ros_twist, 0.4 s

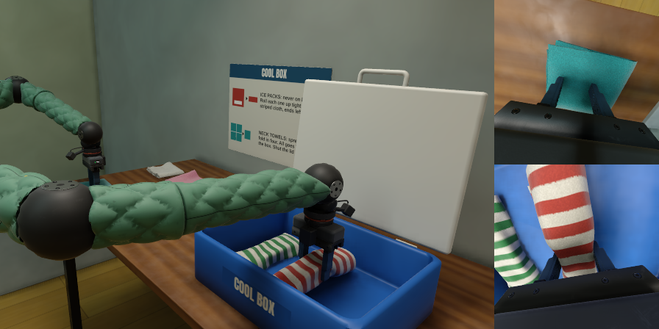R 612 -963 68, 0 1 -100, -14 -99 -1, 53. L 611 24 33, 0 0 -100, 19 98 0, 49. Camera -76 -1317 525, 74 61 -27, 64 -77 3

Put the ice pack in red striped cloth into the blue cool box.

right_twist: {linear: {x: 0.007, y: 0.055, z: -0.026}, angular: {x: 0.00, y: 0.00, z: 0.00}}
right_gripper: {position: 0.043}
left_twist: {linear: {x: 0.000, y: 0.000, z: 0.000}, angular: {x: 0.00, y: 0.00, z: 0.00}}
left_gripper: {position: 0.049}
